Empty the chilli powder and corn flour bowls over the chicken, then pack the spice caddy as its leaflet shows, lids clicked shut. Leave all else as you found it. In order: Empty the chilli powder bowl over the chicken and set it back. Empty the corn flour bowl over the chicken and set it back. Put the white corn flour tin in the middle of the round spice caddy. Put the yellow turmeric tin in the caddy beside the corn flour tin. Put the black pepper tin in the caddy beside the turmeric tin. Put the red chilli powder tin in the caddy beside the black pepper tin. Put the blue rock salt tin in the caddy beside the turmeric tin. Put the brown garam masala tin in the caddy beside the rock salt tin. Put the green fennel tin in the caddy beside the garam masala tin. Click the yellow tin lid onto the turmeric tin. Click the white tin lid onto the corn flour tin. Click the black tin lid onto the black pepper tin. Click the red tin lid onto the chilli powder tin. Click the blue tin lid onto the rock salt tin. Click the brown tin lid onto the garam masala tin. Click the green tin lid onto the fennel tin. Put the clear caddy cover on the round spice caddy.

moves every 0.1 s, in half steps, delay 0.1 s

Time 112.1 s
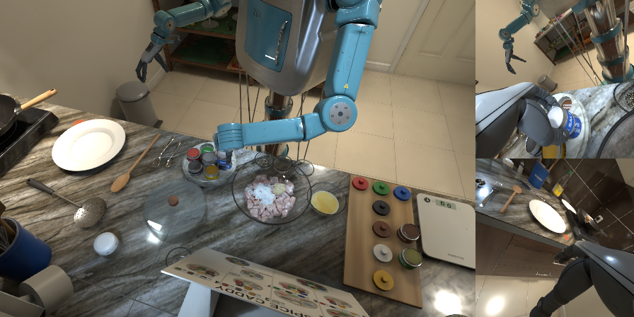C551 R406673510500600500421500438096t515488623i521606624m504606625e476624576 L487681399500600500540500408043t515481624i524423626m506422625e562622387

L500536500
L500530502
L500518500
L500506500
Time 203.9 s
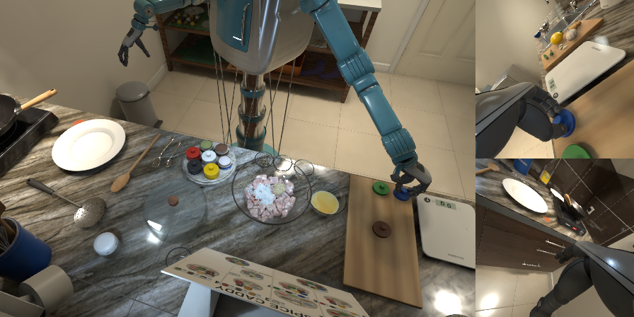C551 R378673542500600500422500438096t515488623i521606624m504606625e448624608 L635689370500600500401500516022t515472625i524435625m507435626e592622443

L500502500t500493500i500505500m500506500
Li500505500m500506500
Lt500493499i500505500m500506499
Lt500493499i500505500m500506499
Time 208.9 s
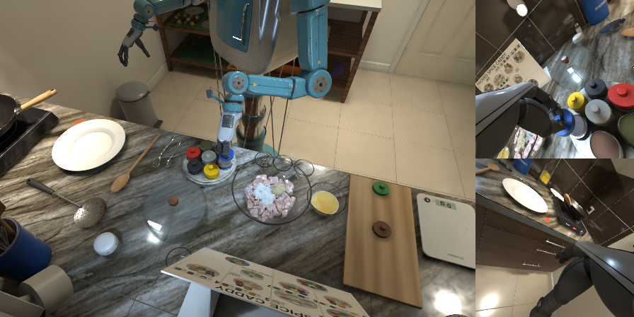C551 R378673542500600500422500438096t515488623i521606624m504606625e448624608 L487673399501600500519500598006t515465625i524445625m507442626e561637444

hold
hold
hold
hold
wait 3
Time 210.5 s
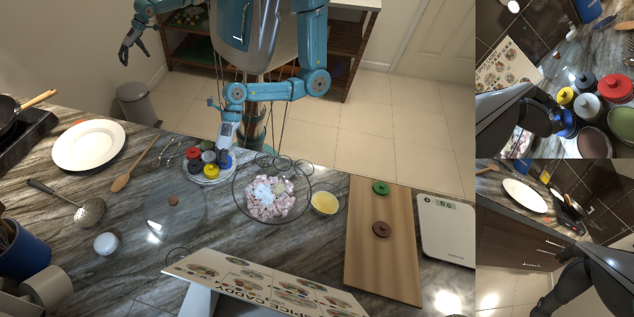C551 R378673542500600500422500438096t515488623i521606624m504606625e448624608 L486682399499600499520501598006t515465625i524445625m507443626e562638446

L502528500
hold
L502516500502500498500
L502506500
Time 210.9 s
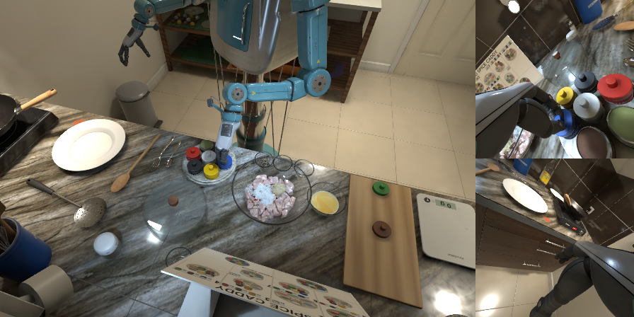C551 R378673542500600500422500438096t515488623i521606624m504606625e448624608 L486682399499600500520500598006t515465625i524445625m507443626e562638446

L502498500
L502490502
L502488500
hold
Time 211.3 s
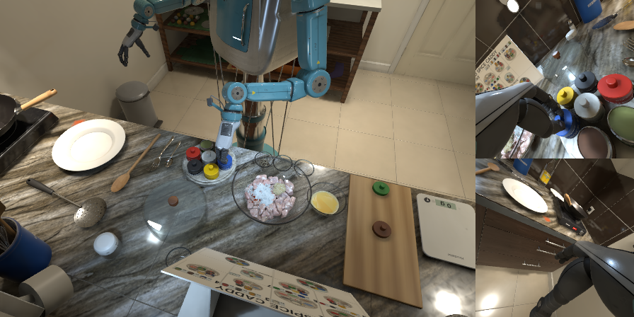C551 R378673542500600500422500438096t515488623i521606624m504606625e448624608 L487680399500600500520500598006t515465625i524445625m507443626e562638446

hold
hold
L500506500
L500510500t501486496i499505498m499507497
L500508502t500495499i499502500m500502499
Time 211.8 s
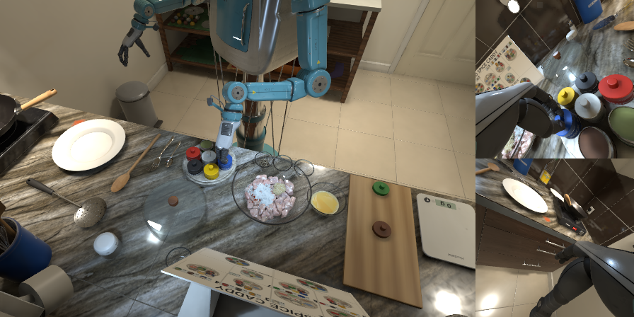C551 R378673542500600500422500438096t515488623i521606624m504606625e448624608 L487681399500600500520500598006t515465625i524445625m507443626e562638446

Lt500501500i500499500m500499500
L500500500t500501500i500499500m500499500
Lt500502500i500498500m500498500
Lt500502500i500498500m500498500
Lt500505500i500494500m500493500
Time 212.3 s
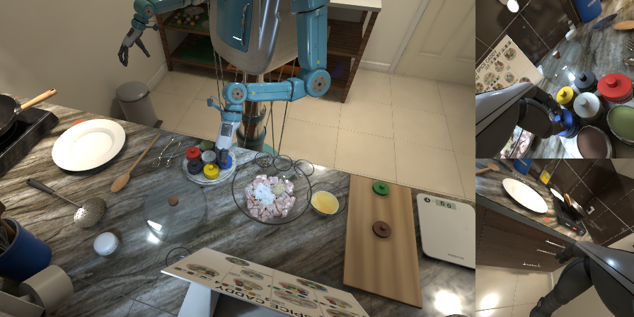C551 R378673542500600500422500438096t515488623i521606624m504606625e448624608 L487681399500600500520500598011t515468625i524443625m507440626e562638447

Lt500505499i500492499m500494499
Lt500503499i500494500m500496499
hold
Lt501499500
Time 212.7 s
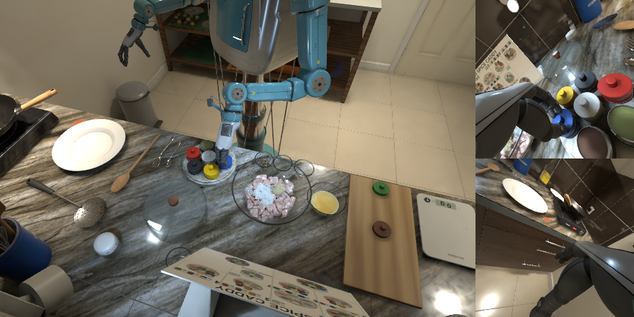C551 R378673542500600500422500438096t515488623i521606624m504606625e448624608 L487681399500600500520500598021t515471624i524435625m507435625e562638447

Li499500500
hold
L500498500
hold
L500500500
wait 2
L500482500
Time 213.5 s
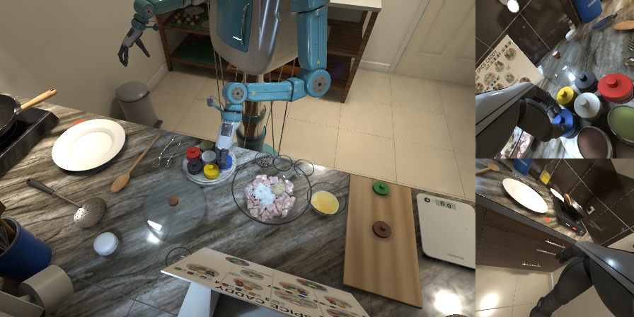C551 R378673542500600500422500438096t515488623i521606624m504606625e448624608 L487681399500600500520500598021t515471624i524435625m507435625e562638447

L504464496t500501500e502494486
L521454478500494500500e513490477
L543456457500488500500
L564468439500484500500
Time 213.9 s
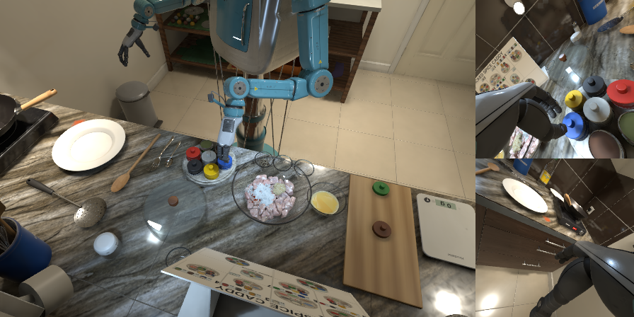C551 R378673542500600500422500438096t515488623i521606624m504606625e448624608 L491673395500600500516500599022t515472624i523435625m507435625e564636443

L577482430500482500500
L581490427500480500500
L583496427500478498500
L587498430500478498500e538478486
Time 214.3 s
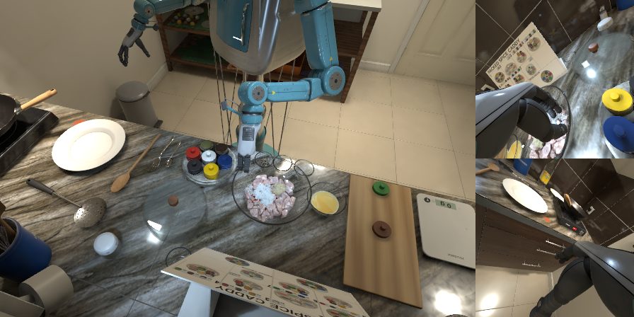C551 R378673542500600500422500438096t515488623i521606624m504606625e448624608 L508670380500600500502500600022t515472624i523435625m507435625e572632440

L588500434500478500500e540476489
L590500436500478500500
L592500438498476500500
L594500441498476500500
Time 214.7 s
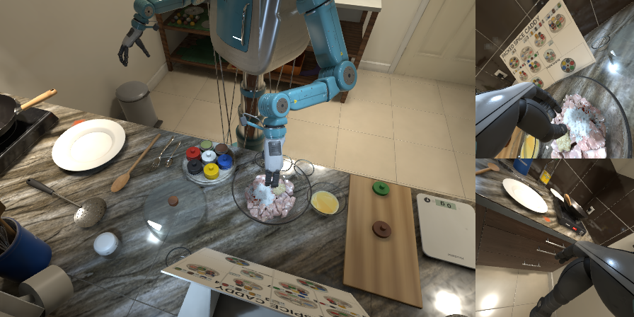C551 R378673542500600500422500438096t515488623i521606624m504606625e448624608 L527670366500600500485500599022t515472624i523435625m507435625e580628438

L595500445500476500500
L597500447500476498500
L598500451498476498500e523482493
L598500453498476500500e523480493
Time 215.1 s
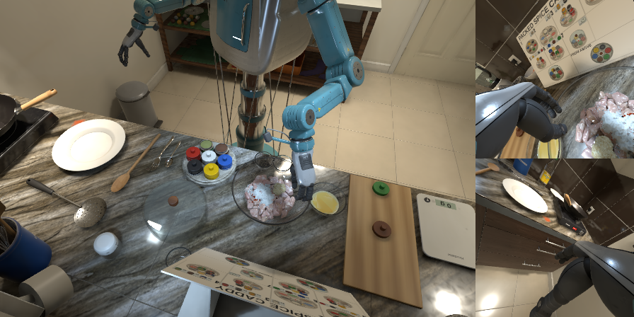C551 R378673542500600500422500438096t515488623i521606624m504606625e448624608 L548670355500600500468500595022t515472624i523435625m507435625e585624437

L600502455500476500500
L603502460500476498500
L603504464498478498500
L605504466498478500500
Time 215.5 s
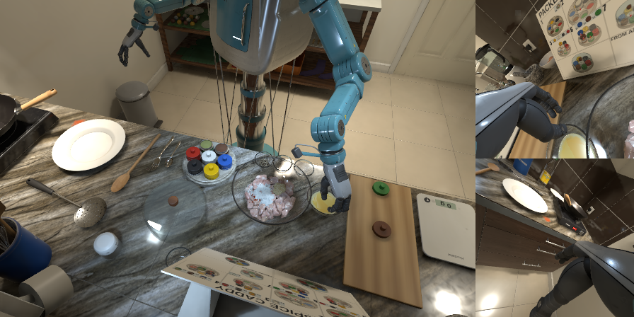C551 R378673542500600500422500438096t515488623i521606624m504606625e448624608 L569671346500600500452500588022t515472624i523435625m507435625e588621435

L606506470500478500500
L606508472500478498500
L606512476498480498500
L605520480498480500500
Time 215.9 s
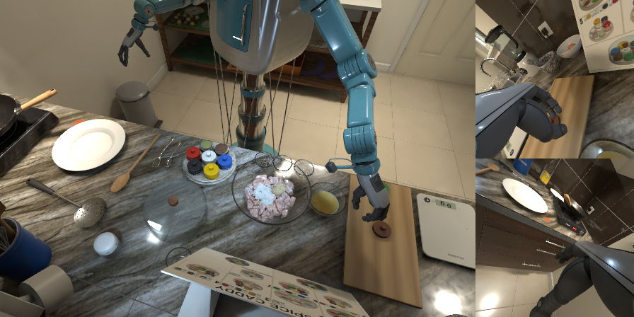C551 R378673542500600500422500438096t515488623i521606624m504606625e448624608 L592673341500600500439499579022t515472624i523435625m507435625e590617432

L599526483500482500500
L572532490500488498500
L541532495498492498500
L516522498
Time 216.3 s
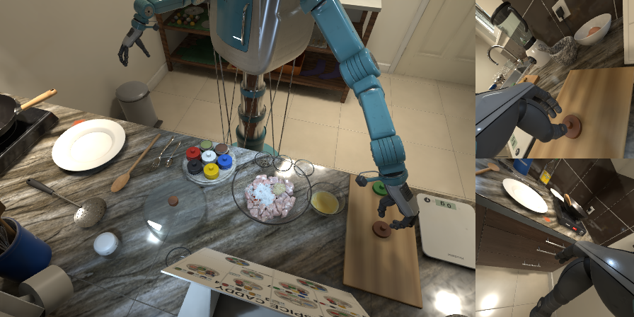C551 R378673542500600500422500438096t515488623i521606624m504606625e448624608 L608679338499600500432499573022t515472624i523435625m507435625e588615428

L504508498
hold
hold
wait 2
L498520500
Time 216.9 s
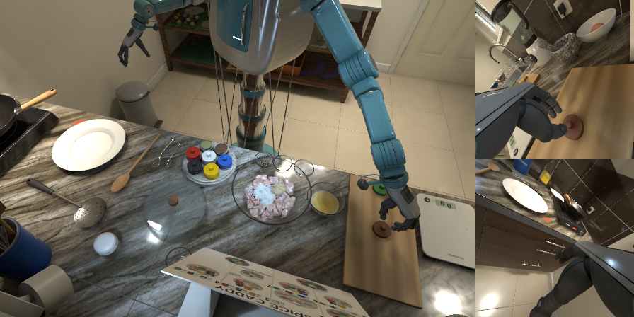C551 R378673542500600500422500438096t515488623i521606624m504606625e448624608 L608680338500600500431500573022t515472624i523435625m507435625e588615428

L498538500
L498546500
L498540500
L500524500
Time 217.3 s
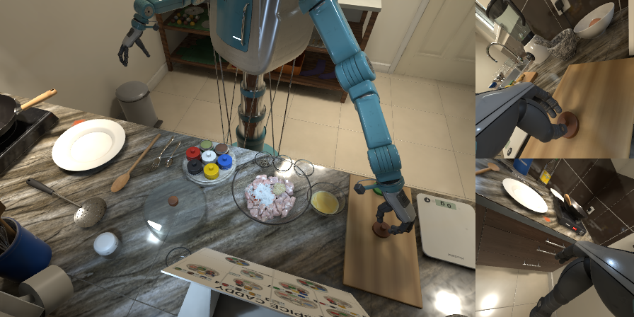C551 R378673542500600500422500438096t515488623i521606624m504606625e448624608 L608687338500600500431500573022t515472624i523435625m507435625e583616425

hold
hold
Lt500497500i500502500m500503500
Lt500495500i500504500m500505500
L500502500i500504500
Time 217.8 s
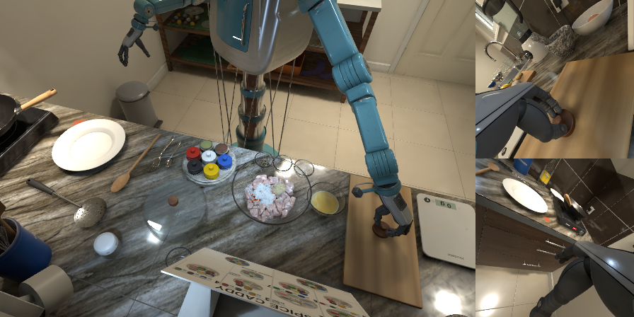C551 R378673542500600500422500438096t515488623i521606624m504606625e448624608 L608689338500600500431500573020t515471624i523436625m507436625e583616425

Lt500496500i500505500m500505500
Lt500496500i500505500m500505500
Lt500495500i500505500m500505500
Lt500500499i500505500m500501500
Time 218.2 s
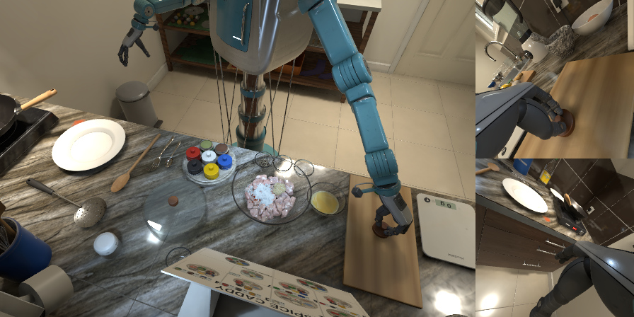C551 R378673542500600500422500438096t515488623i521606624m504606625e448624608 L608689338500600500431500573011t515467625i524442625m507441626e583616425

Li500505500m500499500
Lt500493498i500502499m500504498
Lt501486497i499504498m499507497
Lt502481495i498505497m499509497
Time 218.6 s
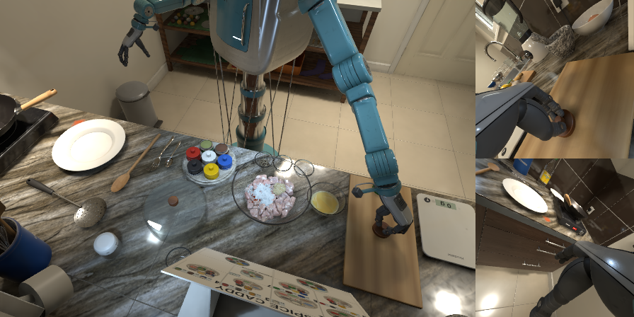C551 R378673542500600500422500438096t515488623i521606624m504606625e448624608 L608689338500600500431500573009t515467624i524444626m507442625e583616425

Lt501487496i499504498m499506498
hold
Li499505498m500506497
hold
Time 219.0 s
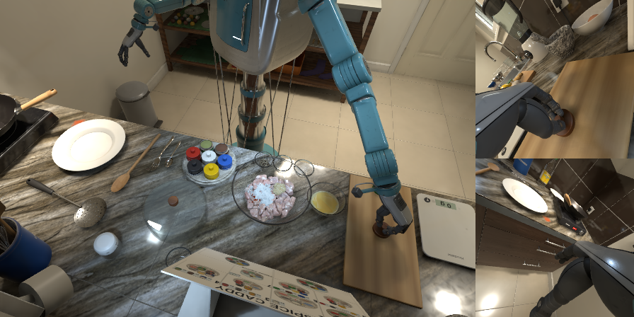C551 R378673542500600500422500438096t515488623i521606624m504606625e448624608 L608689338500600500431500573007t515465624i524444625m506443626e583616425

hold
L500488500
L498474500
L486452502500504500500e534494522
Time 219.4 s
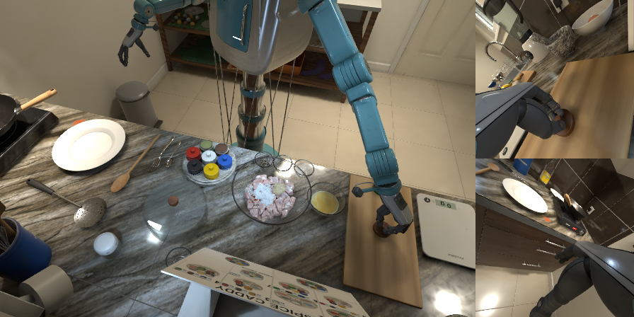C551 R378673542500600500422500438096t515488623i521606624m504606625e448624608 L608687338500600500431500573007t515465624i524444625m506442625e584616426

L465436508500510500500
L438434515500514500500
L417444522500516500500t501486496i499506498m500508497
L402458527502516500500t501484495i499507497m499509496
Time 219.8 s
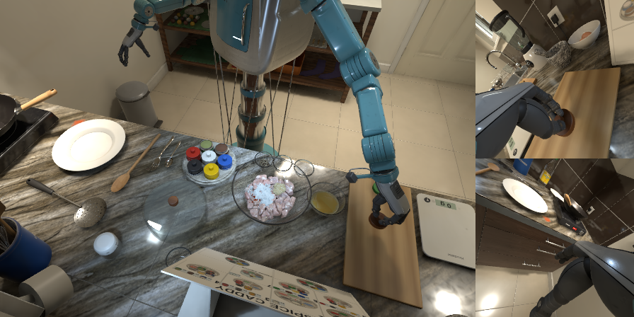C551 R378673542500600500422500438096t515488623i521606624m504606625e448624608 L596674341501600499438501579007t515465624i524444625m506442625e591617433

L396470532502518500500
L393478536500520502500t501485495m499509496
L395484540500520502500i498506498
L396486542502520500500e495512511
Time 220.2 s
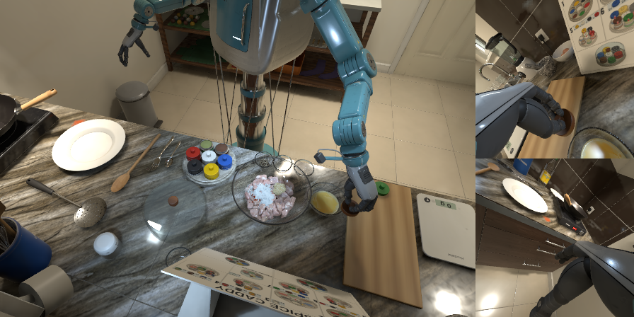C551 R378673542500600500422500438096t515488623i521606624m504606625e448624608 L574669348500600499449501586006t515465624i524445625m506442626e590621438

L394490544502520500500e493510507
L398494548502520502500
L399496553502522502500
L401498555500522502500
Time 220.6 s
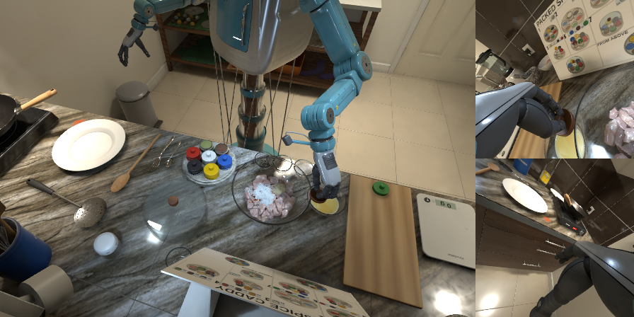C551 R378673542500600500422500438096t515488623i521606624m504606625e448624608 L553667359500600500463500593006t515465624i524444625m506442626e588624440

L401498555500522500500t501487496m500508496
L403500557502520500500t501485495m500509496e478516501
L406500559502520500500t501488496i499506498m500508496e478514501
L408502564502522500500t500489497i499505499m500507497e475518505
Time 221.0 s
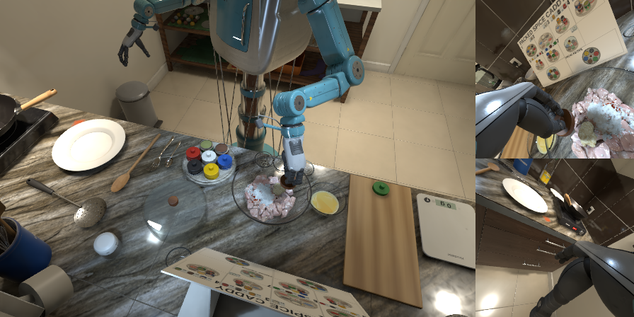C551 R378673542500600500422500438096t515488623i521606624m504606625e448624608 L532667371501600500477500597007t515465624i524444625m506442626e583627441

L409500568500522502500t500490497e471520507
L411502570500520502500t500489497e467520508
L413502570502520500500e461522507
L415502573502520500500e457522509
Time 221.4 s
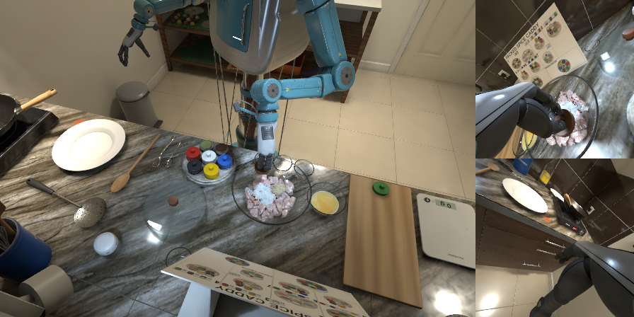C551 R378673542500600500422500438096t515488623i521606624m504606625e448624608 L513667385500600500492500600007t515465625i524445625m507442626e576632442

L417504575500520500500i499504498e456522511
L418506577500518500500e454522515
L420510577502518500500e452522518
L422514577502518502500t501487496i499505498e451520522
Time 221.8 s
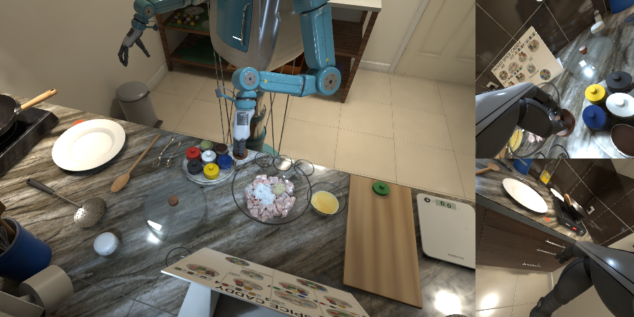C551 R378673542500600500422500438096t515488623i521606624m504606625e448624608 L496669401501600500506500600007t515465625i524444625m507442626e566636445

L427518576500516502500m499508496e453518525
L447524558500512500500t501486495i498506498
L465526538500508500500t501485495m499509496
L484520518
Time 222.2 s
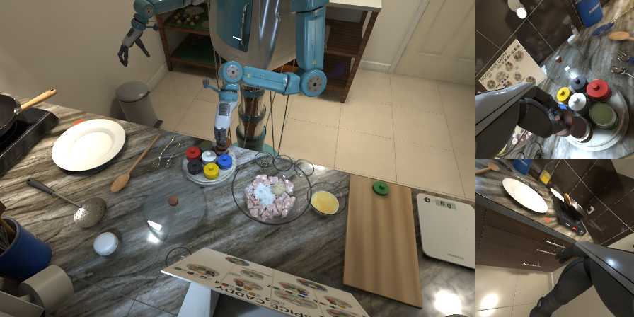C551 R378673542500600500422500438096t515488623i521606624m504606625e448624608 L484673414501600499515500599006t515465624i524444625m506443625e559639450

Lt500488496m500508496
Lt500490497i499505498m500507497
hold
hold
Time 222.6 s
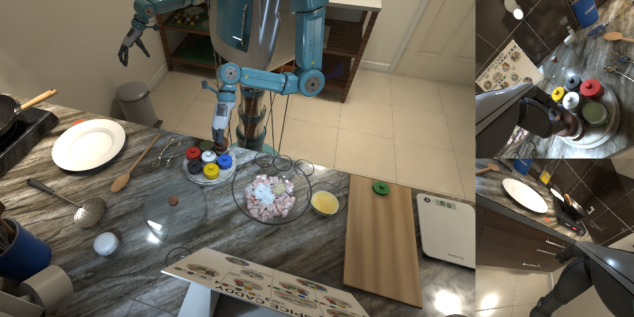C551 R378673542500600500422500438096t515488623i521606624m504606625e448624608 L483674414500600500516500599007t515465624i523444625m506443625e558640450

L500516500
L498530502
L498532502
L500528502
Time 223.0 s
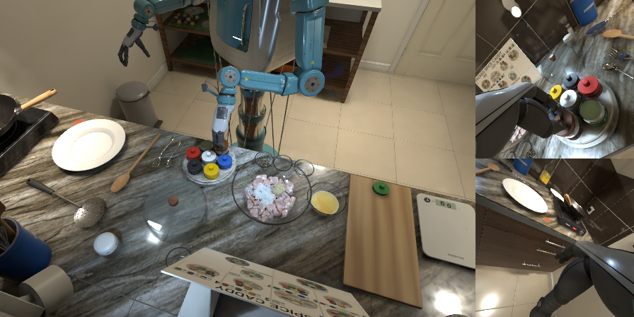C551 R378673542500600500422500438096t515488623i521606624m504606625e448624608 L483679414500600500516500599007t515465624i524444625m506443625e559640452

L502524500
L500520500
L500520500
L502526500t500488496
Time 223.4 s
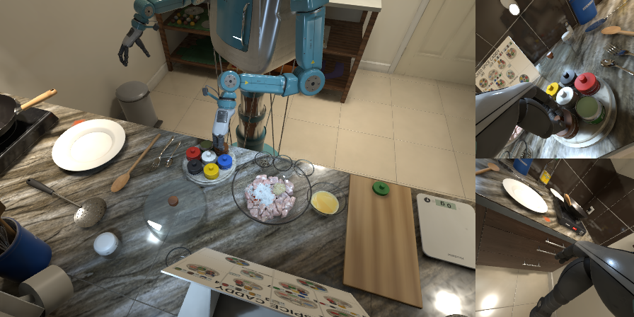C551 R378673542500600500422500438096t515488623i521606624m504606625e448624608 L483682415500600499516501599007t515466625i523445625m506443625e559640452

L502526500t502485495i499505498
L502524500502500498500t502484495i499506498m500508497
L502516500
L502506500
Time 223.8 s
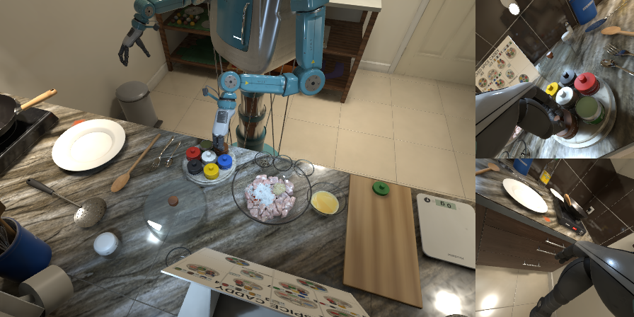C551 R378673542500600500422500438096t515488623i521606624m504606625e448624608 L483682414499600500516500599007t515465624i524445625m506443625e559640452

L502496500
L502488500
L500488500t501487496i499505498m500507497
Lt501489497i499504498
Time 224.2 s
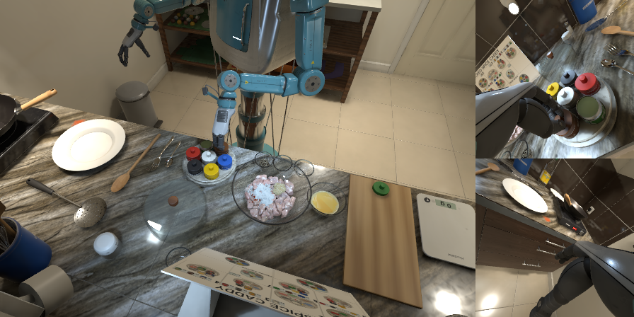C551 R378673542500600500422500438096t515488623i521606624m504606625e448624608 L483680415500600500516500599006t515465624i524445625m506442626e559640452

hold
hold
hold
hold
hold
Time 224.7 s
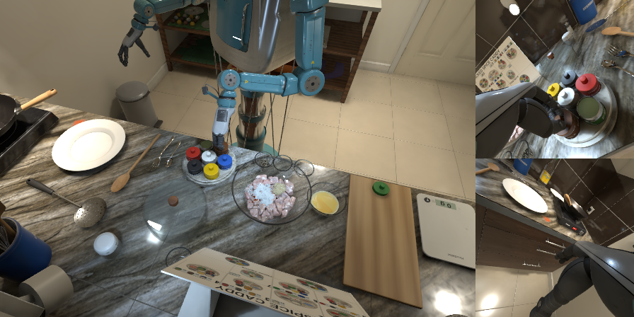C551 R378673542500600500422500438096t515488623i521606624m504606625e448624608 L483680415500600500516500599007t516465625i524444625m506442626e559640452

L498498502
hold
hold
L500500500
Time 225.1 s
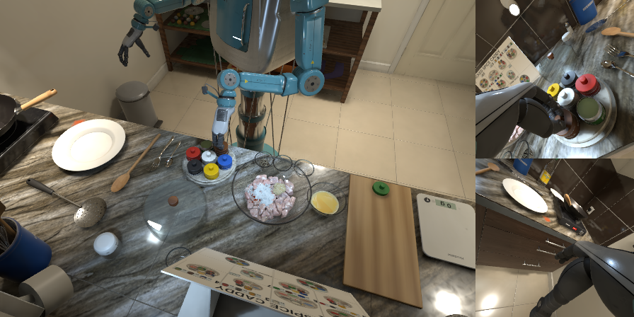C551 R378673542500600500422500438096t515488623i521606624m504606625e448624608 L483680415500600500516500599007t516465625i524444625m506442626e559640452

hold
L500504500
L500510500
L500510500t500494498i499502499m500503498
Lt500501500i500501500m500501500
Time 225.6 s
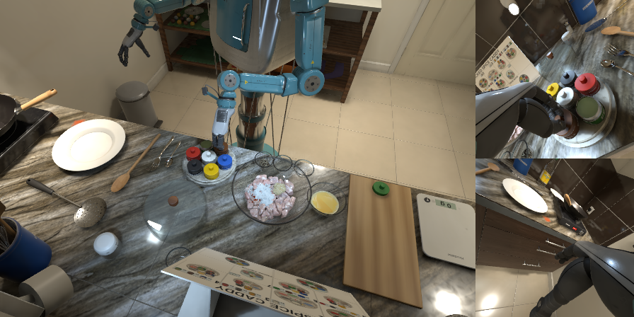C551 R378673542500600500422500438096t515488623i521606624m504606625e448624608 L483681415500600500516500599007t516465625i524444625m507442626e559640452

Li500499500m500499500
L500498500t500501500i500498500m500498500
Lt500502500i500497500m500498500e503498492
Lt500503500i500497500m500497500
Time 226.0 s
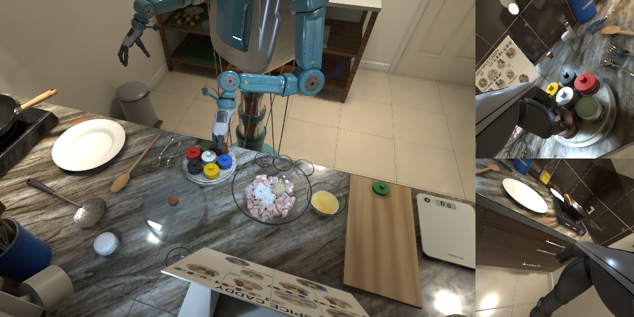C551 R378673542500600500422500438096t515488623i521606624m504606625e448624608 L483681415500600500516500599012t516467625i524442625m507440626e559640452

Lt500505500i500494500m500493500
Lm500495499
Lt500502499
hold
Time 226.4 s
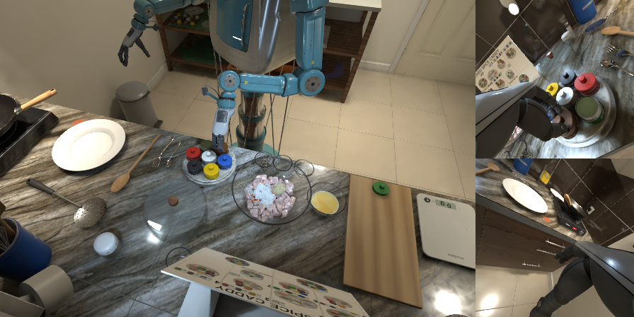C551 R378673542500600500422500438096t515488623i521606624m504606625e448624608 L483681415500600500516500599021t515472624i524436625m507435625e559640452

hold
Lm500501500
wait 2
L500482500
L506464497500498500500i500499500m500499500
L531458479500492500500
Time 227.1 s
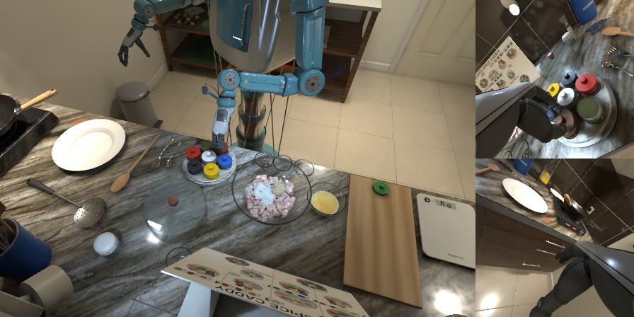C551 R378673542500600500422500438096t515488623i521606624m504606625e448624608 L483678414500600500515500599021t516471624i524436625m507435625e559640451

L559464461500482500500
L581474447500474500500
L591484442500472500500e554484490
L597490443500470500500e555482492
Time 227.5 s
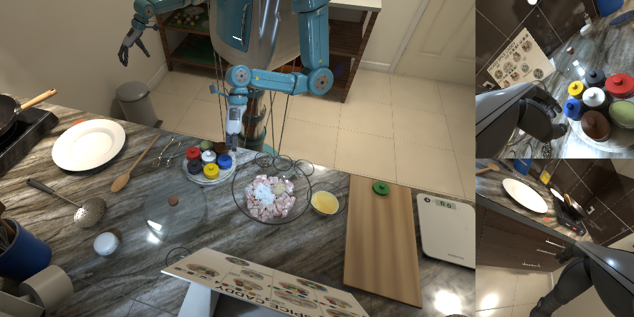C551 R378673542500600500422500438096t515488623i521606624m504606625e448624608 L499672404500600500499500600022t516472624i524435625m507434625e568637449

L599492443500468498500e553480498
L601494447500466498500e548482504
L602496452500466500500e547482508
L604498454500464500500e543484513
